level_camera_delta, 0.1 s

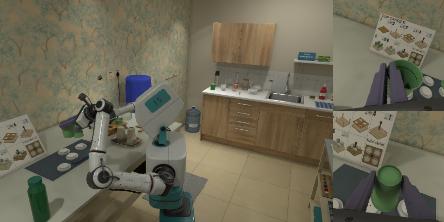R -571 646 1431, -89 43 16, 18 0 98, 52. L -490 462 1059, -86 45 24, 10 -33 94, 6. Base. Camera 1920, 1 34 94, 100 -2 0

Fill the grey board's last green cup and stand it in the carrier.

R536472526501505501499 L499498504500500501494 B500500500
